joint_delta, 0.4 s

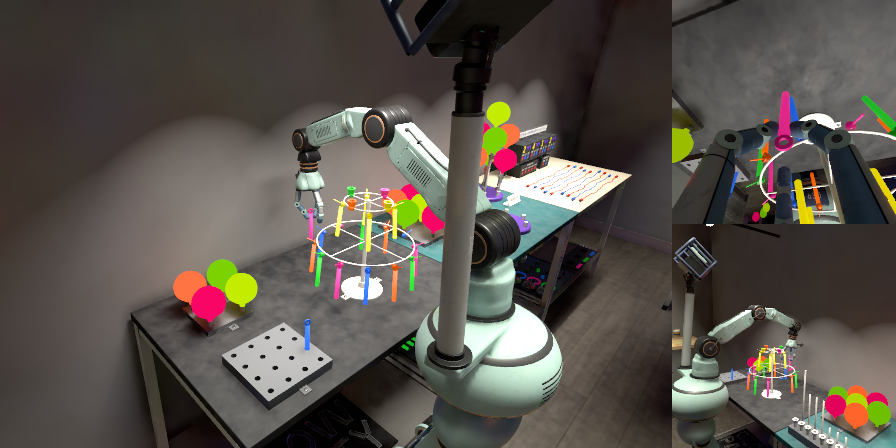R joints 3 47 60 2 75 132, 602 -27 998, -15 4 -99, -71 -69 8, 43, tips 0 -14 147, 13 7 147, -52 30 147. Torso joints 305. Base. Camera -385 866 1579, 63 -65 -42, -70 -71 4

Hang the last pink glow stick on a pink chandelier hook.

R581521484493498438485t500504499i496495498m500500500 B500500500
